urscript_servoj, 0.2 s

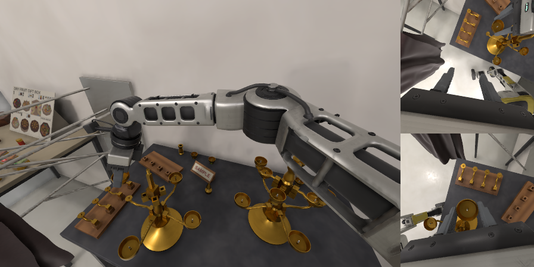R joints 95 -4 -100 64 107 -65 -22, 473 150 216, 1 34 -94, 100 -4 -1, 47. L joints 108 78 -74 125 107 -105 31, 335 298 369, 19 -7 -98, -34 -94 0, 59. Torso joints 463. Base. Head -11 33. Camera 128 -17 557, 82 -16 -54, -19 -98 0
servoj([1.6650, -0.0760, -1.7372, 1.1235, 1.8687, -1.1291, -0.3891]) # right
rq_move(147) # right
servoj([1.8785, 1.3549, -1.2879, 2.1849, 1.8758, -1.8281, 0.5441]) # left
rq_move(119) # left
set_torso([0.463])
set_base([0.000, 0.000, 0.0000])
set_head([-0.1932, 0.5727])

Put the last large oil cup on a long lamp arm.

servoj([1.6006, -0.0878, -1.7609, 1.1025, 1.8252, -1.0831, -0.3979]) # right
rq_move(169) # right
set_base([0.000, 0.000, -0.0001])
